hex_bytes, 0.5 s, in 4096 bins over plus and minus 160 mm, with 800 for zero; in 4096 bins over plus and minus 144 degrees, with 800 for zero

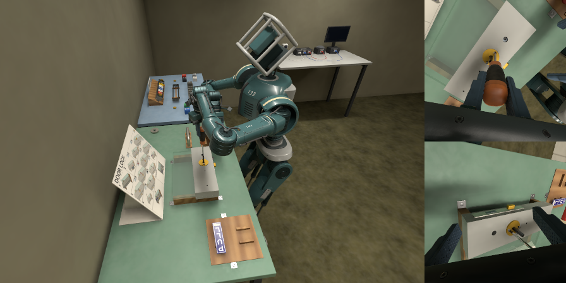R 16 714 1041, 7 85 -53, 41 -50 -76, 110. L -59 621 922, 0 100 0, 84 0 55, 28. Base. Camera 887, -1 59 81, 100 1 0

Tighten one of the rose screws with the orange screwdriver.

80080080080080080000080B80679F80280079FFFF800800800
